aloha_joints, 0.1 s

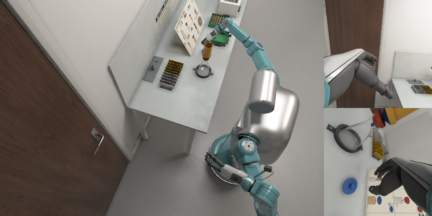R joints 72 60 -35 55 93 -75 -83, 608 -534 934, 34 -19 -92, 51 86 1, 37, tips 15 21 124, 23 73 125, 7 73 126. L joints 108 128 -22 112 137 -80 50, 205 404 1328, 57 -60 -56, -82 -45 -34, 96, tips 15 12 123, 21 -106 124, 4 -106 125. Torso joints 225. Base. Camera 279 706 2262, 25 -38 -89, -88 -47 -5
[1.888, 2.242, -0.383, 1.958, 2.387, -1.394, 0.878, 1.00, 0.015, 0.012, 0.123, 0.021, -0.106, 0.124, 0.004, -0.106, 0.125, 1.262, 1.055, -0.612, 0.960, 1.625, -1.312, -1.452, 0.39, 0.015, 0.021, 0.124, 0.023, 0.073, 0.125, 0.007, 0.073, 0.126, 0.225, 0.000, 0.000, 0.000]

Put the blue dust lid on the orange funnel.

[1.888, 2.242, -0.384, 1.958, 2.387, -1.394, 0.878, 1.00, 0.015, 0.012, 0.123, 0.021, -0.106, 0.124, 0.004, -0.106, 0.125, 1.201, 1.028, -0.598, 0.877, 1.632, -1.256, -1.549, 0.39, 0.015, 0.021, 0.125, 0.023, 0.073, 0.126, 0.007, 0.073, 0.126, 0.225, 0.000, 0.000, 0.000]
